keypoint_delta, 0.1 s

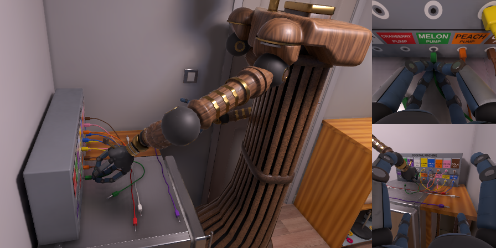R 67 654 1359, -84 -17 -51, -48 68 56, 195, tips 0 -110 179, 109 0 179, 0 109 179, -109 0 179. L -306 753 916, -74 64 -21, -63 -54 55, 8, tips 0 13 178, 14 0 179, 0 -15 179, -15 0 179. Base. Camera 810, 4 45 89, 100 -10 0

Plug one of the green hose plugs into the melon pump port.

R500500500500500500499500500t500500500i500500500m500500500r500500500 L499501500498497502503501497t500504502i500501500m500500500r500500500
